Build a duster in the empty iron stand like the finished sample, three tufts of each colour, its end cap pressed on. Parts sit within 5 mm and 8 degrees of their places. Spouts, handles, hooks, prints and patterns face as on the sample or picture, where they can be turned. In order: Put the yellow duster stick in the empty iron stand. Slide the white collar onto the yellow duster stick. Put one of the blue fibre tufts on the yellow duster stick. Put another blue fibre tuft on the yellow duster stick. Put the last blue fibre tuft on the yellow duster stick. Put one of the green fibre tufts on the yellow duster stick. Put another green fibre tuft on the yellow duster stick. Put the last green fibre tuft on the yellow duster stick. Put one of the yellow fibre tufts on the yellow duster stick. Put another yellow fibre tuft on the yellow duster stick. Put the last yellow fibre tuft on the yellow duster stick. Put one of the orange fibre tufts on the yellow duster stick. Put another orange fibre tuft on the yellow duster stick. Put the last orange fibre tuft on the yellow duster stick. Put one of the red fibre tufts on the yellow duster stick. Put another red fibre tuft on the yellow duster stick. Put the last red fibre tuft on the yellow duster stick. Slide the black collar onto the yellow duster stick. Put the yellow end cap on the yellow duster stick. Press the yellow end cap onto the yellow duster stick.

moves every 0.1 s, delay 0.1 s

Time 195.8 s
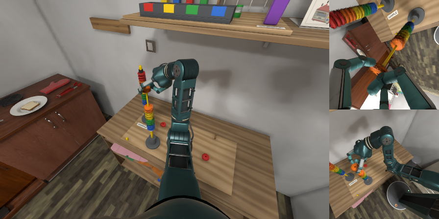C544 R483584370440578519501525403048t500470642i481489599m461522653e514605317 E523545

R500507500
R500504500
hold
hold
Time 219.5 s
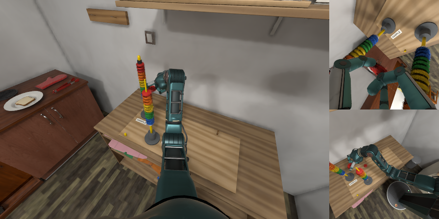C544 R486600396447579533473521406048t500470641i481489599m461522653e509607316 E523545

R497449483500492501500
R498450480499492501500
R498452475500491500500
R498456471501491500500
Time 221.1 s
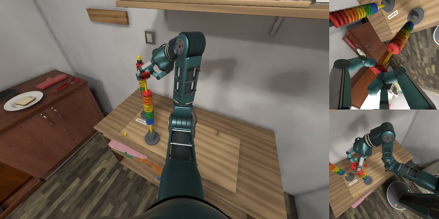C544 R483567370440578519501525403048t500470641i481489599m461522653e516589324 E523545

R500509500
R500508500
R500508500
R500507500
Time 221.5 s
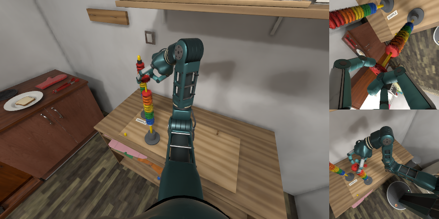C544 R483571370440578519501525403048t500470641i481489599m461522653e515593322 E523545

R500504500
hold
hold
hold
R500507500
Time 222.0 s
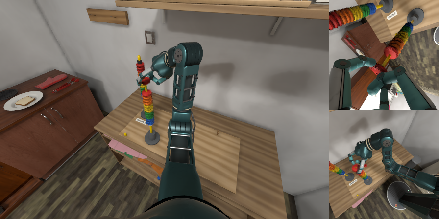C544 R483572370440578519501525403048t500470641i481489599m461522653e515595322 E523545

R500516500500499500500
R500524501499497500500
R501526501499497500500
R501522501500498500500
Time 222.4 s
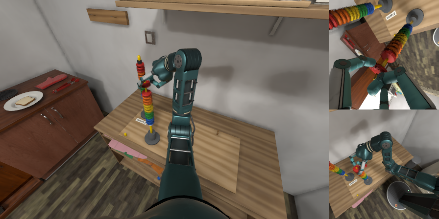C544 R483578370440578518503524403048t500470641i481489599m461522653e515599320 E523545

R500515500
R499507500500499500500
hold
R500500500
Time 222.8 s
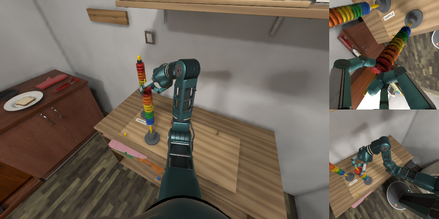C544 R483585370439578516505524403048t500470641i481489599m461522653e515605317 E523545

hold
Rt500490502m492505500
Rt500486505
Rt500486505
Rt500489503m493504500
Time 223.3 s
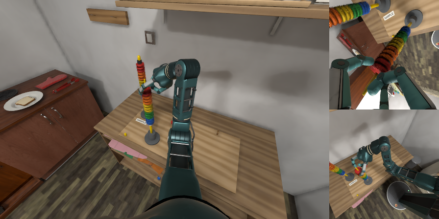C544 R483585370439578516505524403056t500462644i481489599m457525653e515605317 E523545

Rt500496501m496502499
Rt500499500m498501499
Rt500502499m500500499
hold
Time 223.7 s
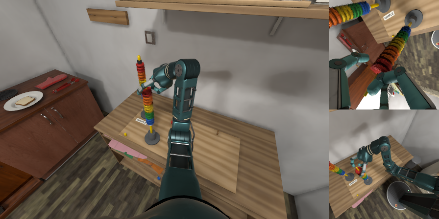C544 R483585370439578516505524403067t500453647i481489599m451528653e515605317 E523545

hold
Rt500501499
hold
Rt500501499
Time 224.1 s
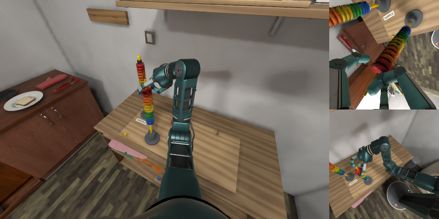C544 R483585370439578516505524403065t500455646i481489599m451528652e515605317 E523545

Rt500501499
hold
hold
hold
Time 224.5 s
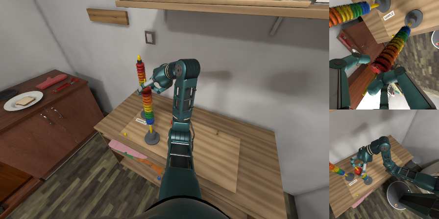C544 R483585370439578516505524403064t500456644i481489599m451528652e515605317 E523545

hold
hold
R509501496
R518504491500501500500
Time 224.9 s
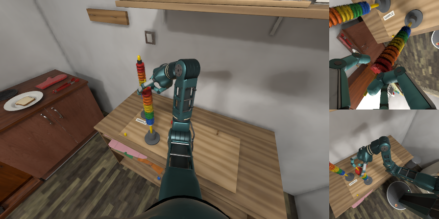C544 R483585370439578516505524403064t500456644i481489599m451528652e515605317 E523545

R528514488500504499500
R533525487501507499500
R532539492501510499500
R527548498501513499500
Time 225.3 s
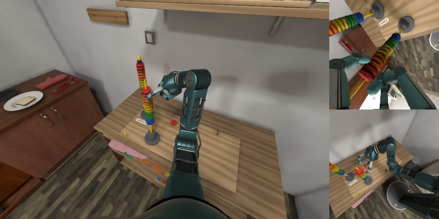C544 R495593366442578521498525403064t500456644i481489599m451528652e521611312 E523545

R521552506500515499500
R517552512500515500500
R515552519500515500500
R515551523501515500500
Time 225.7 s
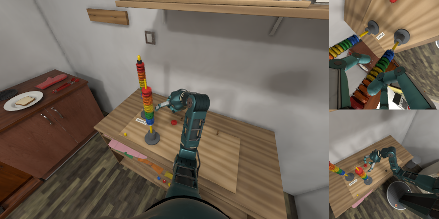C544 R504614369447578533478525406064t500456644i481489599m451528652e521626299 E523545

R515550525501515501500
R514550526500515501500
R513549526500514500500
R513549526500514499500
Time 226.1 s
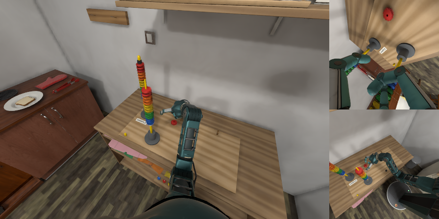C544 R510635380454578543459525412064t500456644i481489599m451528652e517635289 E523545

R514550526499515499500
R514550525499515500500
R514549525500516500500
R514548526501516500500
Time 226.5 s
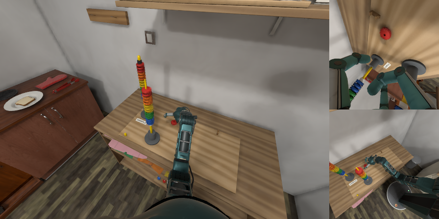C544 R517656390464579550442523422064t500456644i481489599m451528652e515637287 E523545

R511545525501515500500
R508541523502512500500
R504533516502508500500
R500522509
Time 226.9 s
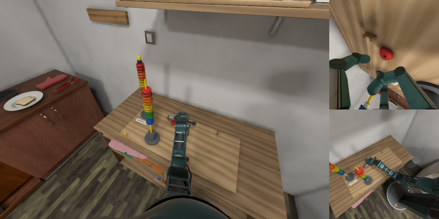C544 R522675400474578557428524434064t500456644i481489599m451528652e513635290 E523545

R499511503
hold
R500499500500501500500
hold
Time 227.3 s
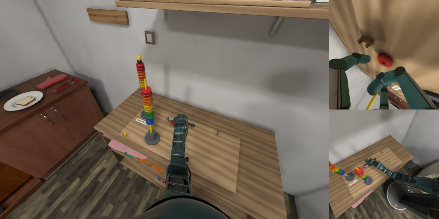C544 R522679401475578558427525436064t500456644i481489599m451528652e513634291 E523545

hold
R500505501
R500510501
R500515500
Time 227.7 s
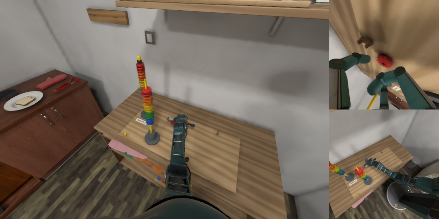C544 R522681401476578558427524436064t500456644i481489599m451528652e513634291 E523545

R500517500
R500515500
R500511500
R500506500
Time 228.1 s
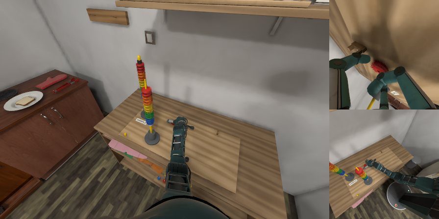C544 R522687401476578558427524436064t500456644i481489599m451528652e513633293 E523545

R500504499t500501500
Rt500501499
Rt500500499
hold
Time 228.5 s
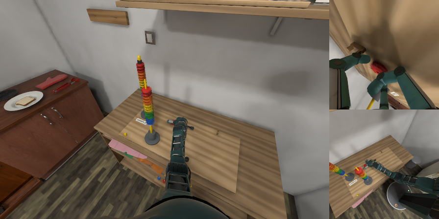C544 R522687402476577559427525437064t500457643i481489599m451528652e513633293 E523545

Rt500500499
hold
Rt500499500m504498500
Rt500502500m508495500
Rt500511499
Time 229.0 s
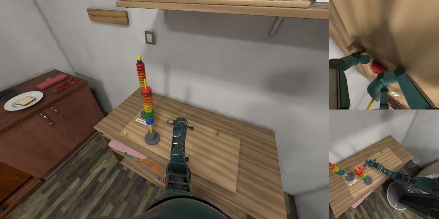C544 R522687402476578559427525437064t500457642i481489599m452528652e513633293 E523545

Rm507496500
Rm506496500
Rt500503499m506497500
Rm506497500
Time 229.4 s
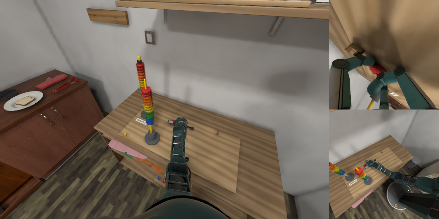C544 R522688401476578558427525436050t500467641i481489599m461523652e513633293 E523545

Rt500503499m506497500
Rt500505499
Rt500507499
hold
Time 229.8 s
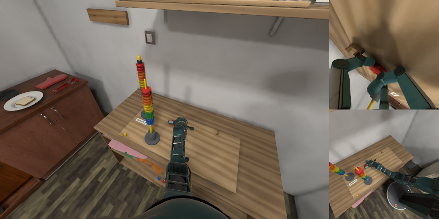C544 R522688401476578558427524436048t500468641i481489599m463522653e513633293 E523545

Rm506496499
hold
hold
R500494501
